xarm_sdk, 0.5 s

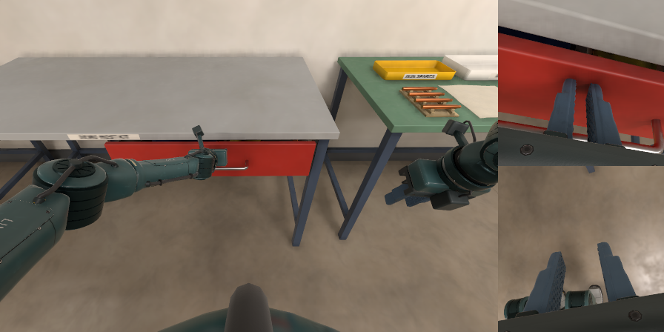R 413 -304 267, 35 13 -93, 0 -99 -13, 34. L 740 120 118, 86 -2 -51, -1 -100 2, 13. Base. Head 0 43. Camera 110 0 640, 73 0 -68, 0 -100 0
right.set_servo_cartesian([413.1, -304.4, 267.2, -171.9, -20.2, -2.6])
right.set_gripper_position(263)
left.set_servo_cartesian([739.9, 120.2, 118.3, 177.5, -59.5, 1.8])
left.set_gripper_position(98)
base.move(0.0, 0.0, 0.0)
head.move(-0.1, 43.0)

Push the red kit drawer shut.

right.set_servo_cartesian([414.6, -304.6, 266.1, -171.9, -20.0, -2.7])
left.set_servo_cartesian([740.4, 120.6, 117.9, 177.5, -59.6, 1.8])
left.set_gripper_position(95)
base.move(0.4, 0.0, 0.0)
